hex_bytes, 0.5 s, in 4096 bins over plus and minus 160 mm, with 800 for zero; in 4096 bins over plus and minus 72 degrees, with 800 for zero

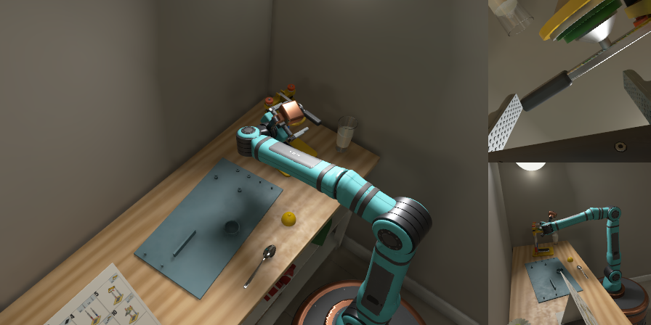R 180 1050 1077, 75 13 65, -57 -38 73, 110. Base. Camera 1347, 0 77 64, 100 0 0

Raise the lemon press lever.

80D7D88467D57A682300C800800800
